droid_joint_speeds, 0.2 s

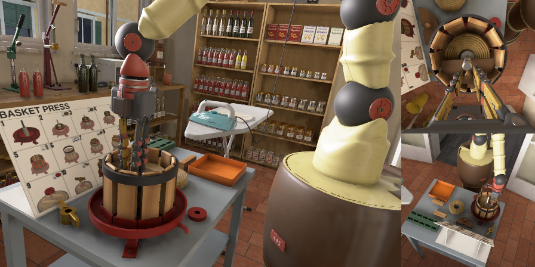R joints 14 13 31 91 0 44 -58, 575 -137 191, 0 0 -100, -69 73 0, 29. Torso joints 255. Base. Camera 644 467 460, -36 -89 -29, -93 34 11

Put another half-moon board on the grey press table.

[0.00, 0.00, 0.00, 0.00, 0.00, 0.00, 0.00, 1.00, 0.000, 0.000, 0.000, 0.00]
